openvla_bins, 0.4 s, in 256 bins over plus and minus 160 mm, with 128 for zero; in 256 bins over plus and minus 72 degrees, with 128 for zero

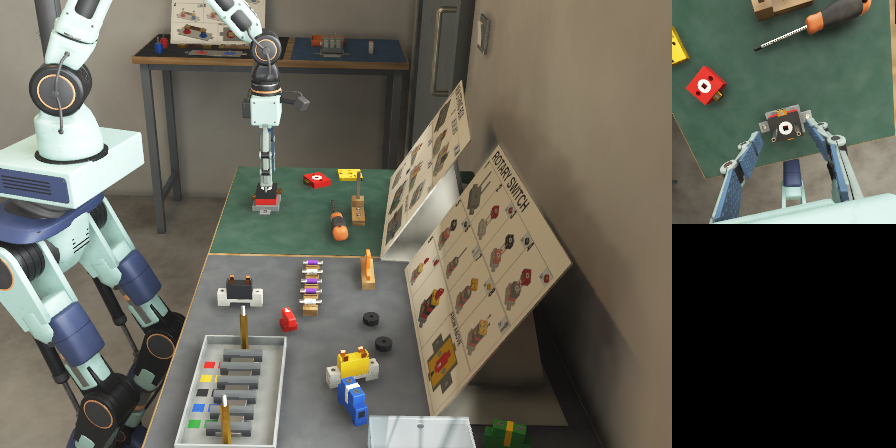R -155 -121 1562, -2 89 45, 1 45 -89, 76. Base. Camera 681, 2 -89 -45

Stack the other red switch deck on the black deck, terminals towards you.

167 79 155 129 107 118 122 128 128 128
